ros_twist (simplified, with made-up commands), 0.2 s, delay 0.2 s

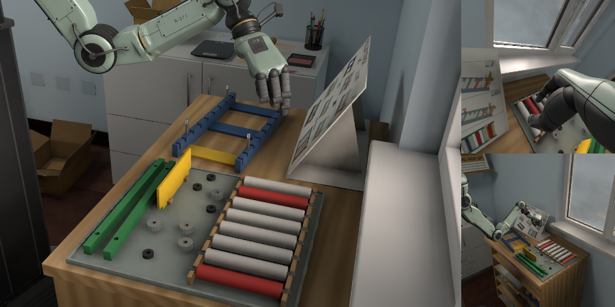R 702 223 210, 21 13 -97, 76 -65 7, 20, tips 19 27 148, 20 81 150, 7 52 90, -14 48 80. Base. Camera 1153 -718 668, -45 74 -49, 84 54 4

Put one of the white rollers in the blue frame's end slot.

twist: {linear: {x: 0.030, y: -0.037, z: -0.089}, angular: {x: 0.18, y: -0.09, z: -0.55}}
gripper: {position: 0.014}
thumb: {thumb_x: 0.004, thumb_y: 0.023, thumb_z: -0.004}
index: {index_x: 0.004, index_y: -0.021, index_z: -0.003}
middle: {middle_x: 0.000, middle_y: 0.000, middle_z: 0.000}
ring: {ring_x: 0.000, ring_y: 0.000, ring_z: -0.005}
cmd_vel: {linear: {x: 0.000, y: 0.000}, angular: {z: 0.00}}
